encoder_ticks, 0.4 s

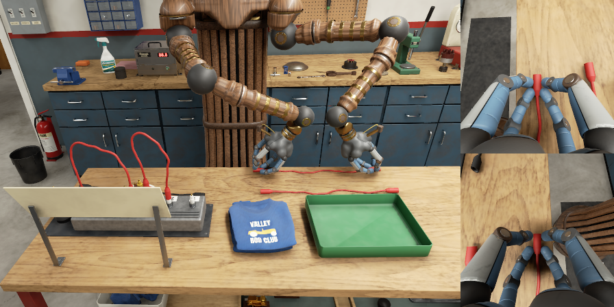R joints -14 85 -113 84 94 -102 -34, 490 118 30, -2 -59 -81, -69 59 -42, 32, tips 0 -26 179, 25 0 179, 0 25 179, -25 0 179. L joints 68 100 -131 122 53 -81 -73, 511 576 29, 3 59 -81, 74 53 41, 19, tips 0 25 178, 25 1 179, 7 -13 176, -13 7 176. Torso joints 358. Base. Camera 1666 50 787, -86 -4 -51, -3 100 -3
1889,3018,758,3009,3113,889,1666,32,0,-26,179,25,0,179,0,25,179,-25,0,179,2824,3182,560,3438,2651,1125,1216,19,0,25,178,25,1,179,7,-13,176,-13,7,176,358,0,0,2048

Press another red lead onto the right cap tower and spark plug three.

1886,3016,759,3005,3113,888,1666,32,0,-26,179,26,0,179,1,26,178,-25,-1,179,2824,3182,560,3438,2651,1125,1216,4,0,26,179,26,0,179,-2,2,167,2,-2,167,358,0,0,2048
